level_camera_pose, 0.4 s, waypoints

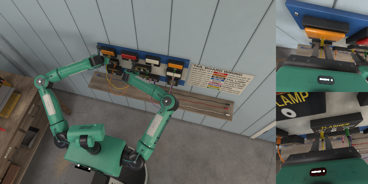R -140 1425 898, 18 73 66, 97 -1 -26, 20. L -346 1316 958, 19 74 64, 95 1 -30, 20. Base. Camera 1713, -7 89 45, 100 8 0
R465856475518573566597499474020 L414829490519574564595501470020 B500500500

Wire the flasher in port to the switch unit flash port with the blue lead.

R459849453519574564596500472020 L407822471516574565597501474020
